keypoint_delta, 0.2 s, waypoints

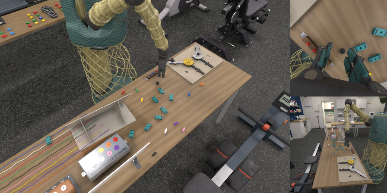R 134 1123 1099, 0 100 1, -20 1 -98, 46. Base. Camera 1232, 0 79 61, 100 0 0

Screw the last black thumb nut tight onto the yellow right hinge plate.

R480511487490501498508499496 B500500500
